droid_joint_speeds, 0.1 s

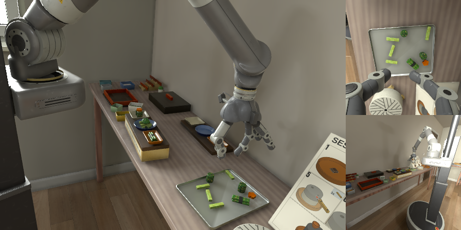R joints 60 42 12 94 -25 52 -36, 430 -462 183, 0 0 -100, 93 -37 0, 36, tips 0 -37 176, 30 124 157, 0 22 178, -30 124 157. Torso joints 912. Base. Camera -198 -781 580, 67 62 -40, 70 -70 9

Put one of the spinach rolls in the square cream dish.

[0.00, 0.00, 0.00, 0.00, 0.00, 0.00, 0.00, 0.84, 0.000, 0.033, 0.000, 0.000, 0.000, 0.000, 0.000, 0.000, 0.000, 0.000, 0.000, 0.000, 0.000, 0.000, 0.000, 0.00]
